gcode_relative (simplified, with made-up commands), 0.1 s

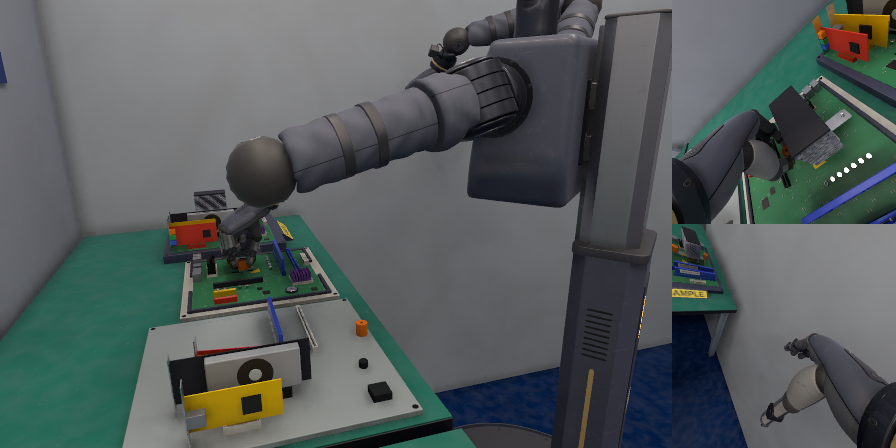R 460 -353 293, 0 0 -100, 100 0 0, 96, tips 15 -12 123, 21 106 124, 4 106 125, -13 107 122, -28 104 102. L 519 313 41, 0 0 -100, -68 -73 0, 4, tips 16 -34 124, 16 -61 126, 6 -45 70, -10 -41 63, -22 -41 56. Base. Camera -202 921 388, 59 -76 -29, -80 -60 -3

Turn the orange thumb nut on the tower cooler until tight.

T2 G91 G1 X0.0 Y0.0 Z0.0 A0.0 B0.0 C0.0 S0.0
T2 M100 (thumb) -4.0 1.0 0.2
